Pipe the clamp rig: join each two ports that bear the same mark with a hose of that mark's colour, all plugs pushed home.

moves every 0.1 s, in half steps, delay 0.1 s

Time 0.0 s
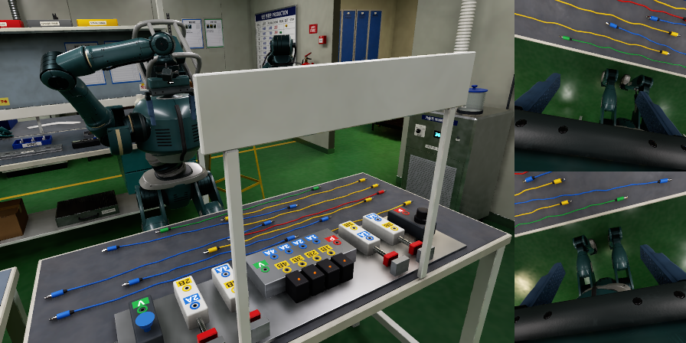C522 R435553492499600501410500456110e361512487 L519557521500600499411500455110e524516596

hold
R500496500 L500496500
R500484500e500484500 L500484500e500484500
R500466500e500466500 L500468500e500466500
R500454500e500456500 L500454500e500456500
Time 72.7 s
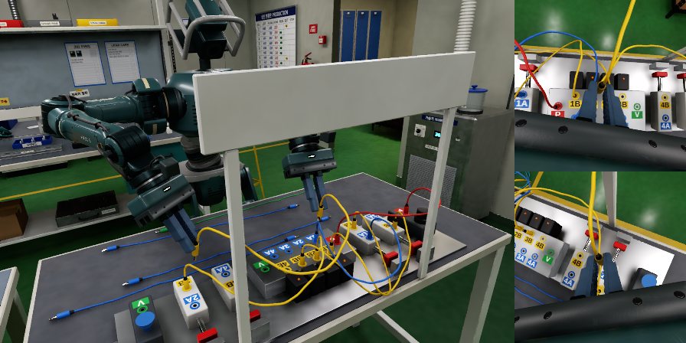C522 R471591377549583474452501412010e387538439 L526590404516583446405499470010e549543499

R554570544491500482500 L431570480480502493500
R536566538491500480500 L449568492480502493500
R521558528491500482500 L467562500482502494500
R508544515493500487500e492518502 L484546502486500495500
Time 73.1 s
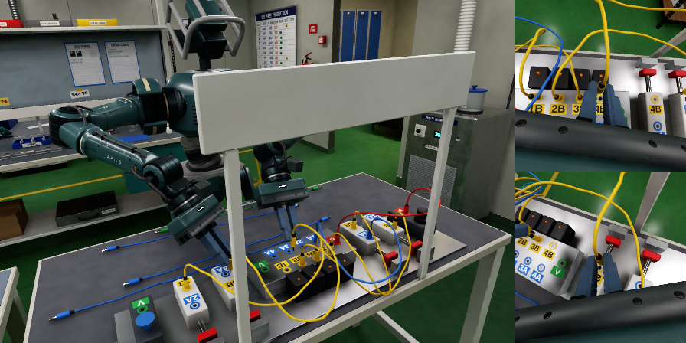C522 R481606385560573468452501412010e386545439 L512605400520573435404499471010e544552496

R502530508496500493500 L492530502491500498500
R499514504497500497500 L497514503496500499500
hold
R500500500
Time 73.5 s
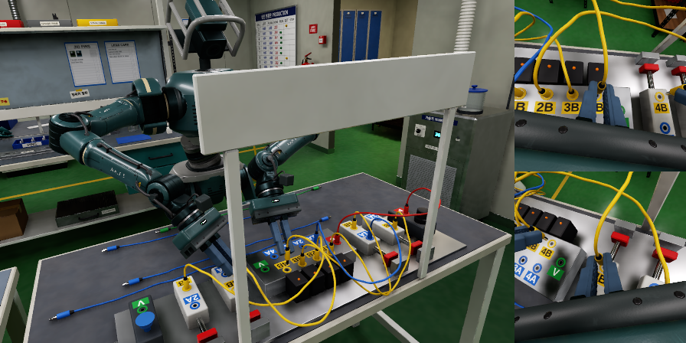C522 R482610387563570467452501412010e385546439 L511609400520570431404499471010e544555497

hold
hold
R498506499 L500506500
R498512499 L500512500e498498499
R498520500 L500518500
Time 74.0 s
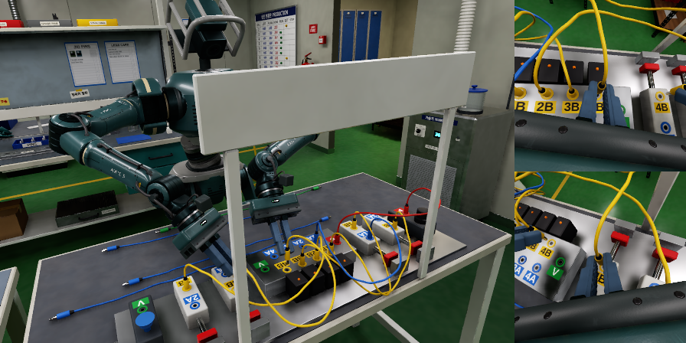C522 R482611387563571467452501412010e386547439 L511610401520570432404499471010e543555497

R498524500 L500518500
R500524500 L499520502
R500520500 L500518500
R500512500 L500512500
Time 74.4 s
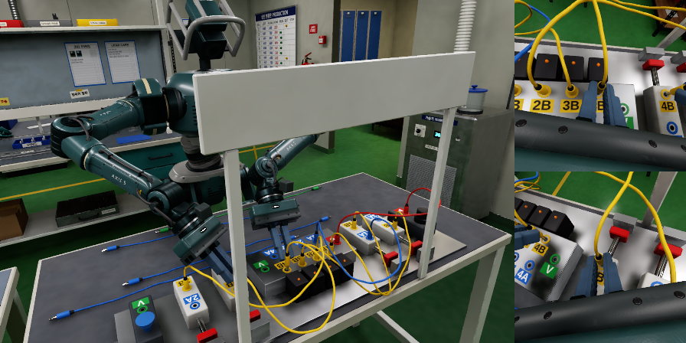C522 R481616387563571467452501412010e386549439 L511614401520570432404499471010e543557496

hold
hold
hold
hold
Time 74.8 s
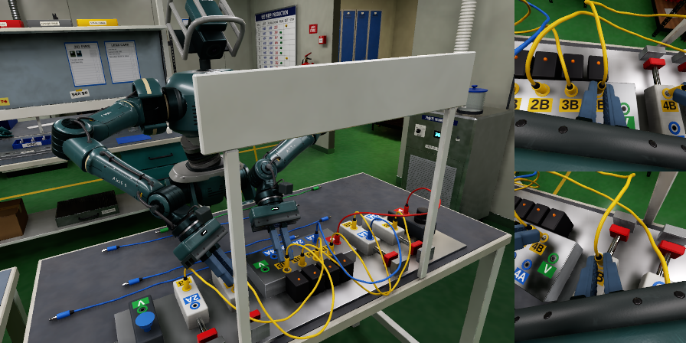C522 R481616387563570467452501412010e386549439 L511615401521570431404499471010e543557496

hold
hold
hold
hold
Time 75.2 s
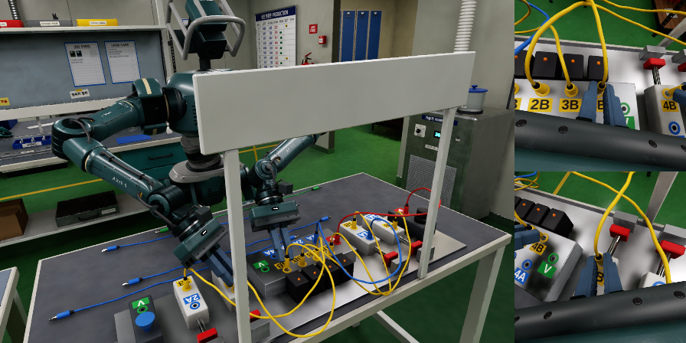C522 R481616387563570467452501412010e386549439 L511615401521570431404499471010e543557496

hold
hold
hold
hold
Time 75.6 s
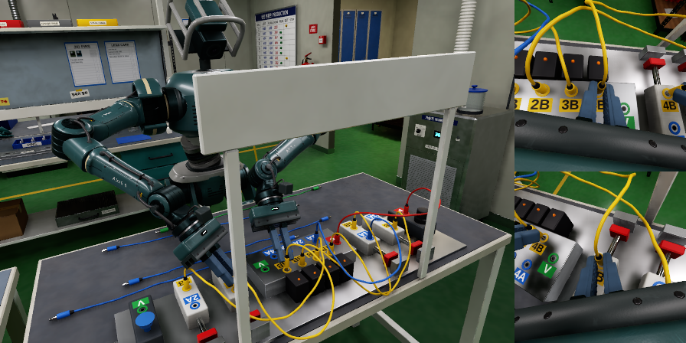C522 R481616387563570467452501412010e386549439 L511615401521570431404499471010e543557496

R498510500 L502510500
R498520500 L500520500
R496526501 L500528500
R496524501 L500528500
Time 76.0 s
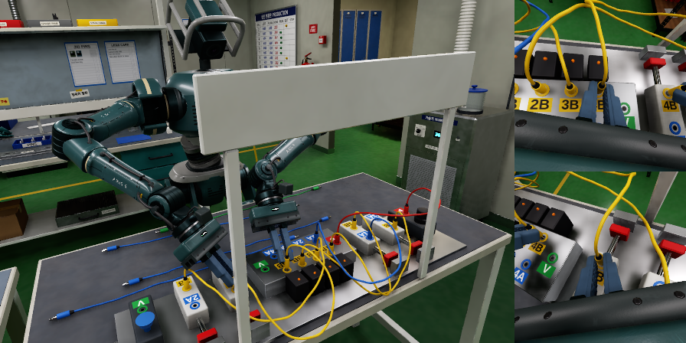C522 R481618387563569466452500412010e386550439 L511616401521569431404499470010e542558497

R496528501 L500530502
R496532501 L500534502
R496532501 L500538502
R496538501 L500536502
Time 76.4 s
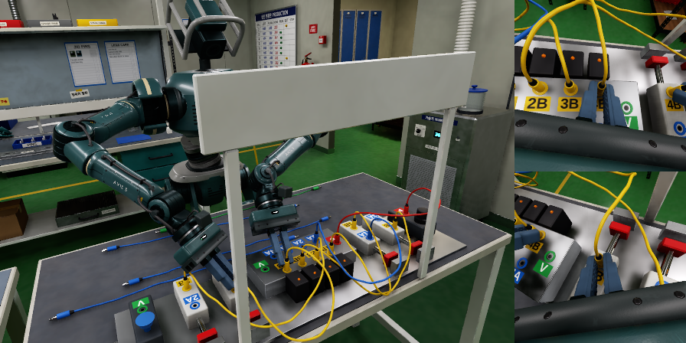C522 R481619387564568465452500412010e387551439 L511617401521568430404499471010e542560497

R496540501 L500540502
hold
hold
R496524501 L500522502
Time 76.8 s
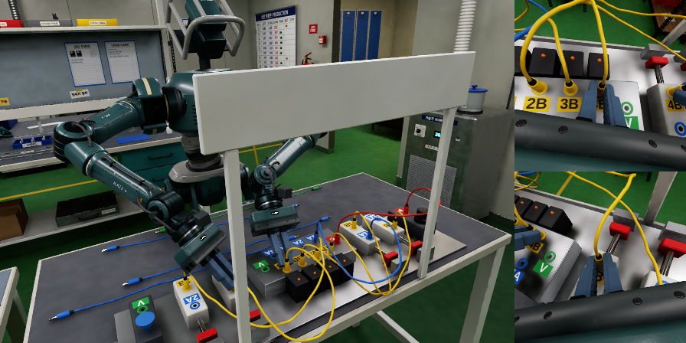C522 R481619387565567465452500412010e386552439 L511617401521567429404499471010e542560497

R496510501506500507513 L500506502509500502513
R496506501 L500502502
L500500502
hold
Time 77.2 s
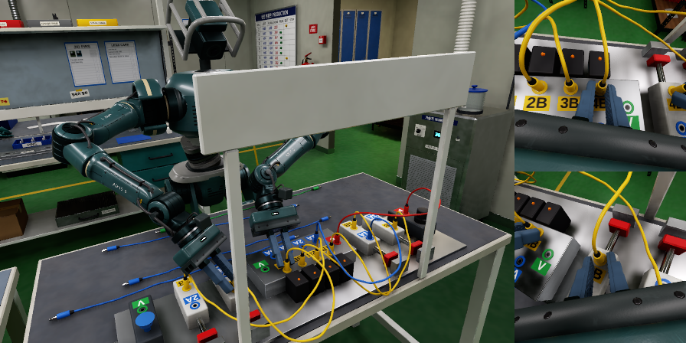C522 R481620387563570467452501412023e386551439 L511618401521569431404499470023e542560497

R500498502 L499498502
R495494503 L498494507
R487486505 L497486513
R474472513501498504500 L494472524504502499500
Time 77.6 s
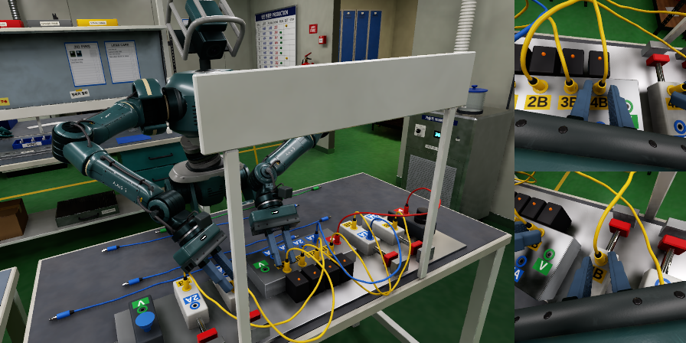C522 R480619387563570467452501412023e385550440 L511617402521570431404499471023e544559497

R463458518500496508500 L489460538508504498500e525464508
R452448522500494515500 L486448549513510495500e524452506
R440446523500490523507 L485446555522516490507e520448505
R429462520500484533500 L489462554532522486500e514452505
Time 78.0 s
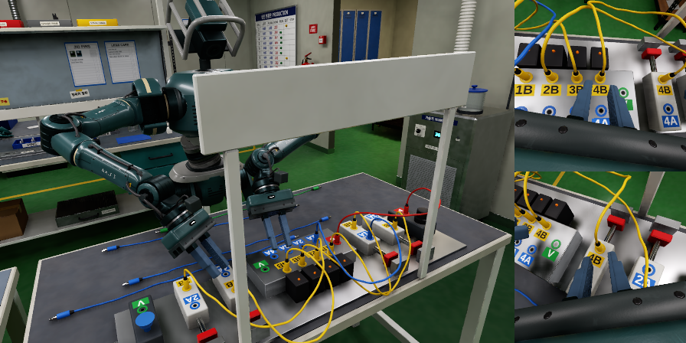C522 R472609391558575469455497411023e376543443 L508607410519574436403504476025e549550499

R420482512502480541500 L494482549539526484500
R414502503502478547500 L499502544545530481500
R411516498502478549500 L500514539548532480500
R408520496502476549500e500480502 L502518539548534480500
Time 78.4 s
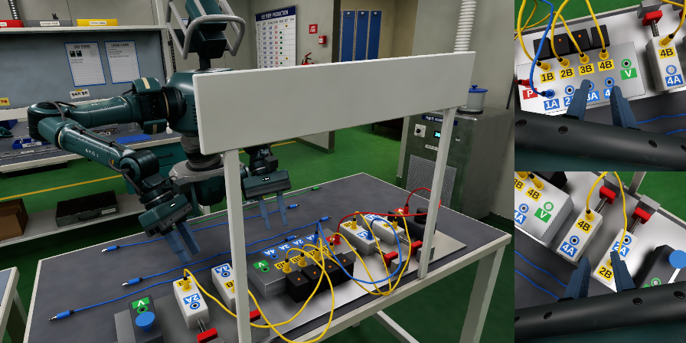C522 R454606394537590476471487405030e372539445 L507604421519588455402520499030e547543498

R408518494500476549500 L503518538548534480500
R407516492501478551500 L506516540548534480500
R409518492501478551500 L505516538548532480500
R412520493500476549500 L505518536548532480500
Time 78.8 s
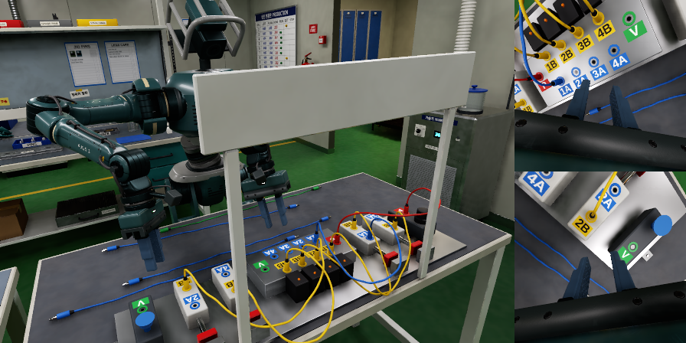C522 R432610392502598481497481402030e372536445 L508608430526596486411529536030e540543494

R412522493500476549500 L505522538548534480500
R416526492500478549500 L505528536547534480500
R418532492500478549500 L506532533547534480500
R419534491501478551500e513518493 L508534533548532480500
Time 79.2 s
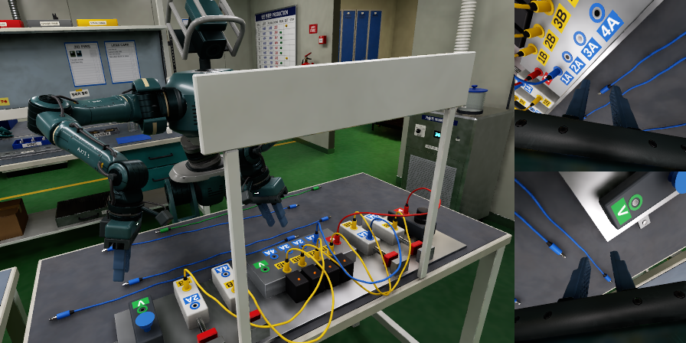C522 R416615391474594479518484403030e374536444 L509613437538592509426525562030e530547491

R422534493500478549500e507532494 L508534531547532480500
R426534494500478548500e507536494 L505532530545532481500
R432530492499480544500e501534498 L507528527541530481500
R449522492500484533500 L505522519532524486500
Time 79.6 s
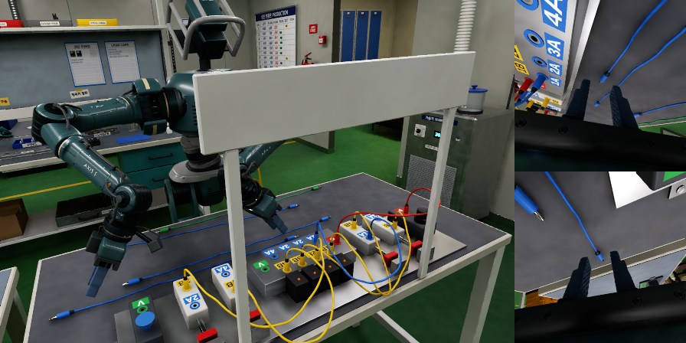C522 R398623390444578472540496408030e376543443 L510621444557577529448507585030e517554489

R466514496500490523500 L503516514522516490500
R483506498
hold
R500500500500500500500
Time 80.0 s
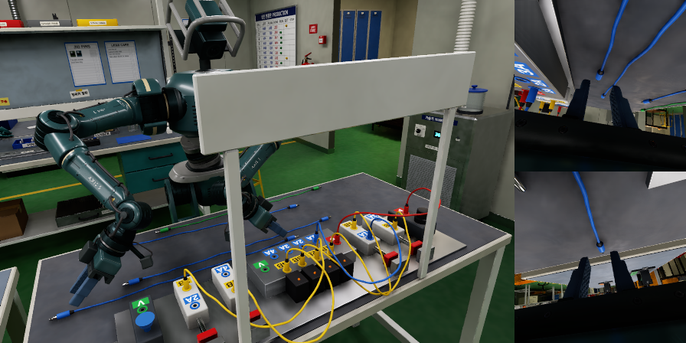C522 R393625389438572469544500410030e376545442 L511623446562572532454500589030e513557489

L500500500500500500500
hold
hold
hold
R502500501
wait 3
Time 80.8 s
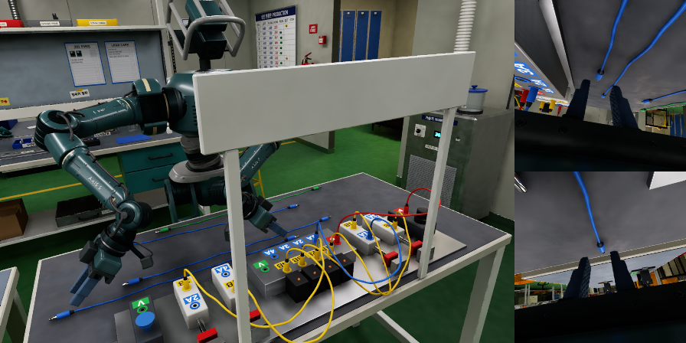C522 R394625389438572469544500410030e376545442 L511623446562572532454500589030e513557489

R493506496500500500491 L509508504500500500491
R485512491e493516504 L518514508
R478518487e491522504 L528522512
R473522484e493518504 L530526513
R478524487e500514500 L523528511
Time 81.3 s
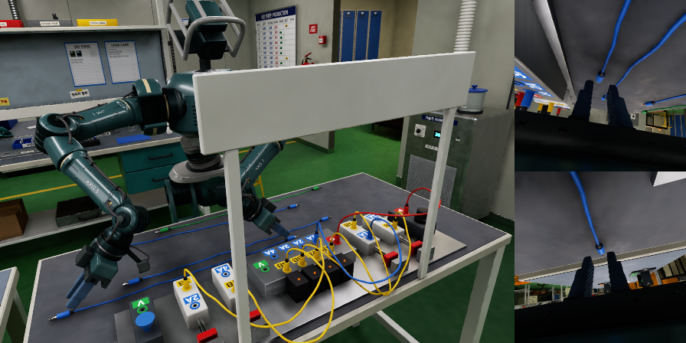C522 R390628387438572470544500410021e375548443 L516627448562572532454500589021e518558489

R490526492e504516499 L514528507
R498522499 L505522503
R498514500 L502514500
R500508500 L500508500
